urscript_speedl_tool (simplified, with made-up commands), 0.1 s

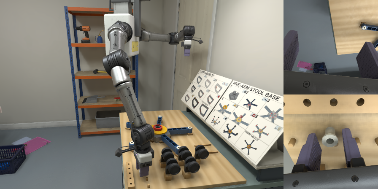R 7 536 637, 0 100 0, -32 0 95, 36. L 352 94 1403, 0 100 0, -20 0 -98, 94. Base. Camera 1406, 0 29 96, 100 -1 0

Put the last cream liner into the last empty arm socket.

right: speedl(in_tool([0.000, 0.000, 0.000, 0.00, 0.00, 0.00]), a=5)
right: rq_move(255)
left: speedl(in_tool([0.000, 0.000, 0.000, 0.00, 0.00, 0.00]), a=5)
left: rq_move(0)
set_base([0.000, 0.000, 0.00])
